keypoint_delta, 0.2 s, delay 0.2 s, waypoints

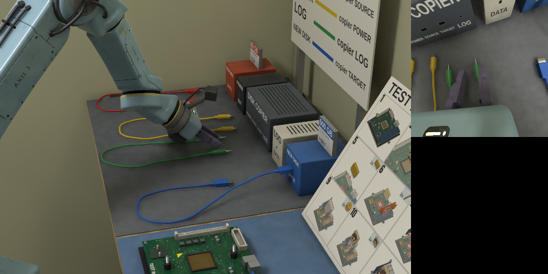R 9 685 1248, 76 64 11, 16 -1 -99, 24. Camera 723, -1 47 88, 100 1 0

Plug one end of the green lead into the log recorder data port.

R506516500500500500500500501
